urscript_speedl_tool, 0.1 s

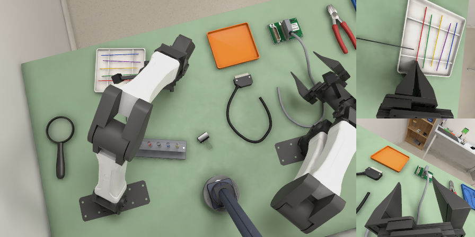R 351 815 330, -41 39 83, 66 -50 56, 75. L -129 915 322, -39 91 17, -1 -18 98, 1. Camera 934, 0 98 21, 100 0 0

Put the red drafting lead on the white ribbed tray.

speedl(in_tool([0.000, 0.000, 0.000, 0.00, 0.00, 0.00]), a=5) # right
rq_move(0) # right
speedl(in_tool([-0.002, 0.003, 0.001, 0.00, 0.00, 0.00]), a=5) # left
rq_move(202) # left
